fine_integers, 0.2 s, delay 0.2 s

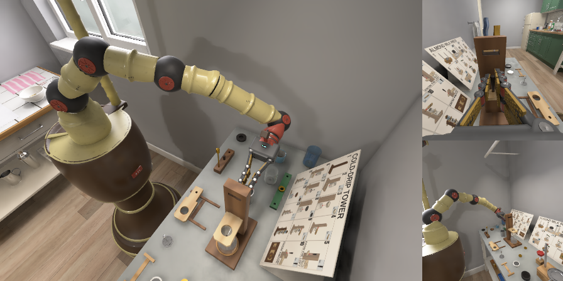R 706 52 229, -6 -97 -24, -100 6 0, 11. Base. Camera 827 -277 838, -39 56 -74, 87 49 -8
70647,5160,22871,13337,-14194,10469,1052,0,0,0

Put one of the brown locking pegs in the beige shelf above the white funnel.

70755,4607,22016,13324,-14172,10456,0,-14,4,2
